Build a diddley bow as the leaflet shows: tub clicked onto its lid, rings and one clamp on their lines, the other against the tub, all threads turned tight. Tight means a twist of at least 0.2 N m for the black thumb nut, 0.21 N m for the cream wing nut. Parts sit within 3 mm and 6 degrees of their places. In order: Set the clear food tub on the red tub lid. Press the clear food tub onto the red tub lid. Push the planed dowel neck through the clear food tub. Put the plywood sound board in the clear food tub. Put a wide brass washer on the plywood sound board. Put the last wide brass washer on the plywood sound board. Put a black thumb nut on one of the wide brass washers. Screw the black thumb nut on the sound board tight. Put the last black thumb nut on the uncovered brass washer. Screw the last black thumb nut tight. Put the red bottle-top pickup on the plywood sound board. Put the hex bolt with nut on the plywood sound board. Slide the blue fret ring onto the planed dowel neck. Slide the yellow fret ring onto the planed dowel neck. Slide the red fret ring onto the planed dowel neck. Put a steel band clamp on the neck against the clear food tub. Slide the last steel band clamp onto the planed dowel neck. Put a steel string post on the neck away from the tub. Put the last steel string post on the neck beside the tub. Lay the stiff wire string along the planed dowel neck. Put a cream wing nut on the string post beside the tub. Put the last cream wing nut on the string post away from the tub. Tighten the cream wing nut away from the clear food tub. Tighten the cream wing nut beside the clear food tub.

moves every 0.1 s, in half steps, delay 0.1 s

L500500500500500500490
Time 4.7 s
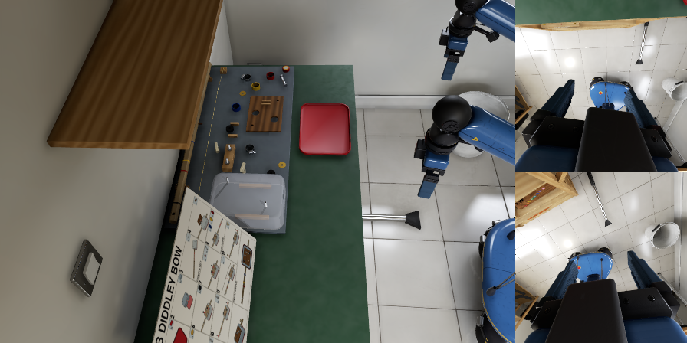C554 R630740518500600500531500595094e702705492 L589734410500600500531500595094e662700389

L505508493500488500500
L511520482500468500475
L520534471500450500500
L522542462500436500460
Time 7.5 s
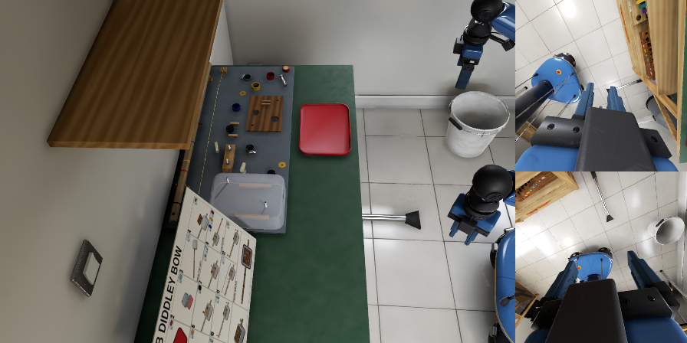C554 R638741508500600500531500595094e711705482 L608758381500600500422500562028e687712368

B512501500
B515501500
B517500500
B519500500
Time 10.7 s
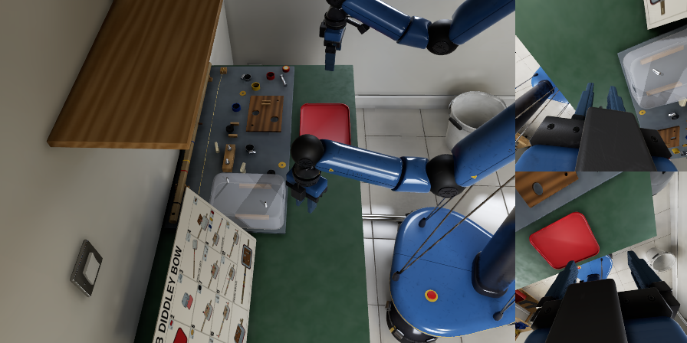C554 R542740537500600500531500595094e614705511 L511758410500600500422500563028e589712397

B525500500
B523500501
B522501500
B520501500
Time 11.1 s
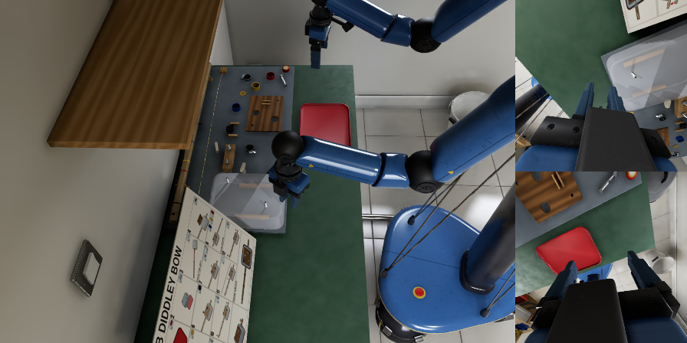C554 R531741540500600500531500595094e603705514 L501758413500600500422500563028e579712401

B518501500
B517500500
B515500500
B513500500
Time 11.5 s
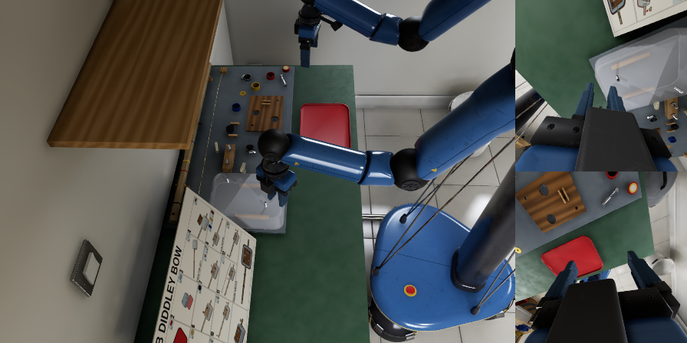C554 R524740542500600500531500595094e596705517 L494758415500600500422500563028e572712403

B511500500
B509500500
B506500500
B504500500
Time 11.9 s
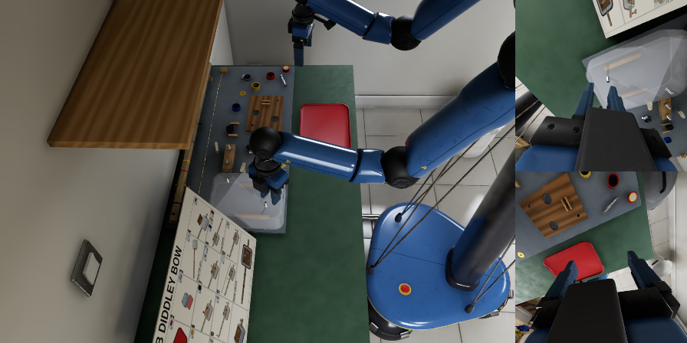C554 R520741544500600500531500595094e593705518 L490758416500600500422500563028e569712404

B503500500
hold
hold
hold
L494520499500502500497
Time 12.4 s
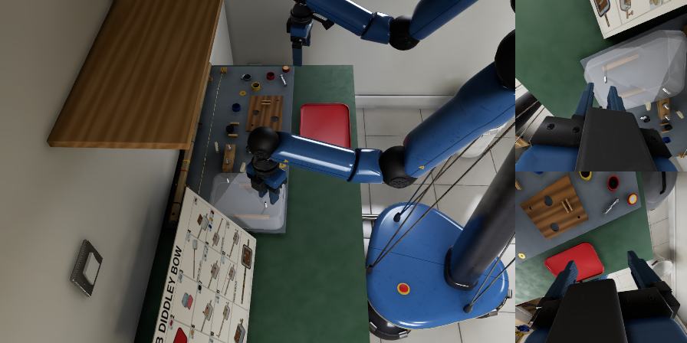C554 R520740544500600500531500595094e592705518 L490758417500600500422500563028e567712404

L486538500
L486538500
L490532500
L496526499500502502500
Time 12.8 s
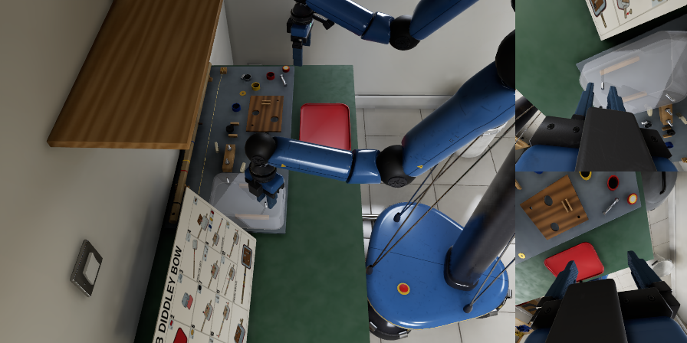C554 R520740544500600500531500595094e592705518 L487765417501600500423501563025e566711404

L500520500
L502512500500500500500
hold
L500498500
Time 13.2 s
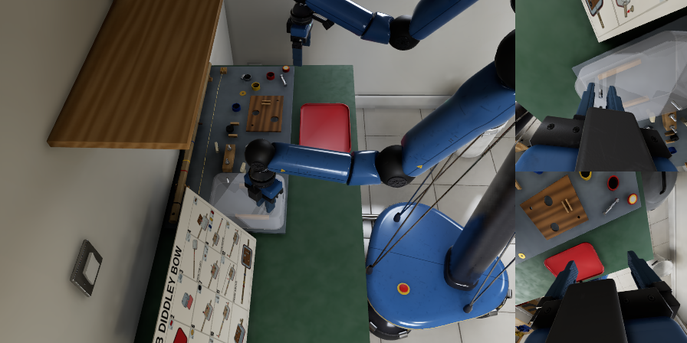C554 R520740544500600500531500595094e592705518 L487769417500600500423500564025e566711404

L500498500500500500475
hold
hold
hold
hold
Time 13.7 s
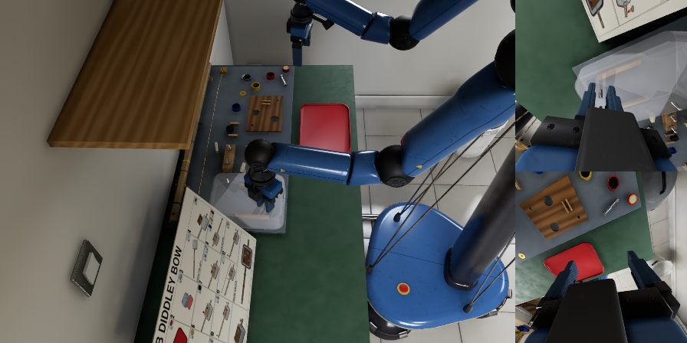C554 R520740544500600500531500595094e592705518 L487769416500600500423500564008e566711404

hold
L500496500
L500476500
L500456500
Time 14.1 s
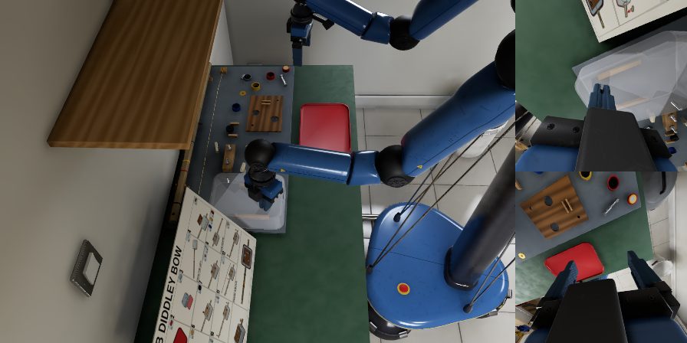C554 R520740544500600500531500595094e592705518 L487768416500600500423500564004e566711404

L500466502
L500486500
L500496500
hold
